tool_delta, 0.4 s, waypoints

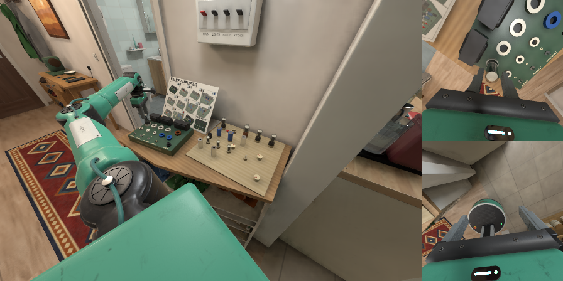R 508 316 73, 0 100 0, 62 0 -79, 110. L -411 438 770, 1 100 0, -4 0 -100, 38. Base. Head 52 40. Camera 566, 0 64 77, 100 0 0

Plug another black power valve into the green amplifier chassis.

R500499500 L500499485500500500500 B500500500
